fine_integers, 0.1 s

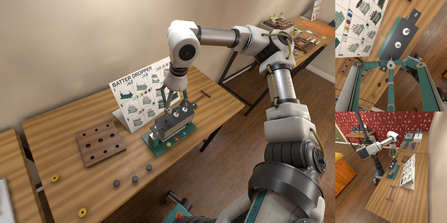R 438 -177 1125, 0 0 -100, -99 14 0, 21, tips 0 -18 198, 14 8 198, -14 8 199. Base. Camera 216 175 1627, 34 -53 -78, -73 -67 13
43826,-17711,112470,20604,-23710,-55,2124,0,-1778,19847,1442,828,19849,-1435,843,19852,0,0,0

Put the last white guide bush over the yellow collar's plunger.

43872,-18104,110152,20707,-23697,-54,630,0,-1229,19722,711,413,19625,-666,419,19618,-10,-21,2
